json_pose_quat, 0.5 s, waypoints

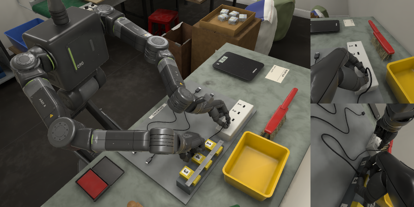R 652 -128 54, 31 2 -95, 5 100 4, 2, tips 21 34 107, 18 57 108, 6 45 63, -10 43 56, -22 41 51. L 703 50 72, 63 -6 -77, -11 -99 -2, 2, tips 15 -35 124, 16 -59 126, 7 -45 63, -10 -43 56, -22 -41 51. Base. Camera 830 -561 790, -42 57 -71, 85 52 -8
{"right": {"position": [0.652, -0.128, 0.054], "rotation": [0.158, 0.029, 0.987, 0.014], "gripper": 0.002, "thumb": [0.021, 0.034, 0.107], "index": [0.018, 0.057, 0.108], "middle": [0.006, 0.045, 0.063], "ring": [-0.010, 0.043, 0.056], "little": [-0.022, 0.041, 0.051]}, "left": {"position": [0.703, 0.050, 0.072], "rotation": [0.010, 0.939, -0.057, 0.338], "gripper": 0.002, "thumb": [0.015, -0.035, 0.124], "index": [0.016, -0.059, 0.126], "middle": [0.007, -0.045, 0.063], "ring": [-0.010, -0.043, 0.056], "little": [-0.022, -0.041, 0.051]}, "base": [0.000, 0.000, 0.000]}

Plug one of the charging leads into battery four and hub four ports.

{"right": {"position": [0.652, -0.128, 0.053], "rotation": [0.158, 0.029, 0.987, 0.015], "gripper": 0.000, "thumb": [0.018, 0.055, 0.094], "index": [0.023, 0.037, 0.094], "little": [-0.022, 0.042, 0.051]}, "left": {"position": [0.703, 0.050, 0.071], "rotation": [0.011, 0.940, -0.057, 0.335], "gripper": 0.000, "thumb": [0.020, -0.074, 0.104], "index": [0.024, -0.021, 0.104], "ring": [-0.010, -0.043, 0.057], "little": [-0.021, -0.041, 0.051]}}
